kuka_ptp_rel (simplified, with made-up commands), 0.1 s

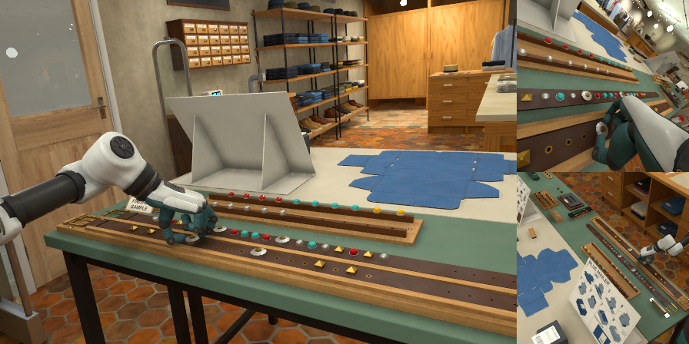R joints -10 39 106 4 -69 59, 397 -477 22, 4 -3 -100, 73 -69 5, 12, tips 17 27 107, 17 65 108, 7 44 64, -10 42 57, -22 41 52. Torso joints 418. Base. Camera -116 -975 343, 81 52 -27, 52 -85 -10

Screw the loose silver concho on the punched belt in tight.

PTP_REL {A1 4.56, A2 -4.17, A3 -3.64, A4 -5.67, A5 -6.75, A6 5.62}
GRIP(0.0)
